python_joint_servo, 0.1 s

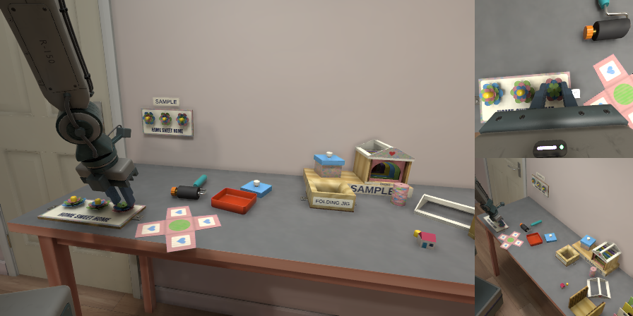R joints 27 18 9 141 57 -5 126, 439 -139 36, 38 -16 -91, -39 -92 0, 29. Torso joints 382. Base. Camera -142 -286 294, 94 -23 -26, -23 -97 2
arm.servo_j([0.477, 0.306, 0.155, 2.464, 0.991, -0.086, 2.204])
arm.gripper.move(0.029)
torso.move(0.382)
base.move(0.000, 0.000, 0.000)

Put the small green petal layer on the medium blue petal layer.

arm.servo_j([0.465, 0.302, 0.142, 2.464, 0.999, -0.081, 2.198])
arm.gripper.move(0.044)
